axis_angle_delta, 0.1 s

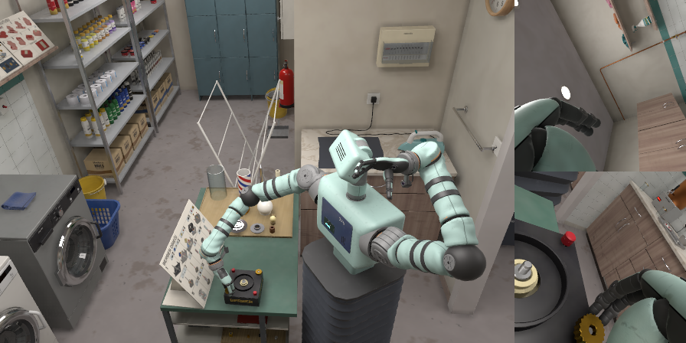R 441 -224 939, 0 0 -100, -16 99 0, 31, tips 12 17 104, 20 61 105, 5 61 105. L 155 257 1711, 81 55 -21, -58 69 -44, 81, tips 13 10 103, 18 -89 104, 3 -90 105. Base. Camera 736 892 2340, -32 -76 -57, -90 42 -6

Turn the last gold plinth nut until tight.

right position: 0.0 0.0 0.0; rotation: -0.74 0.33 -0.59 0.1; gripper: 2.1; thumb: 0.0 0.5 0.0; index: 0.0 -0.5 0.0; middle: 0.0 -0.5 0.0
left position: 0.0 0.0 0.0; thumb: 0.0 0.0 0.0; index: 0.0 0.0 0.0
base: 0.0 0.0 0.0
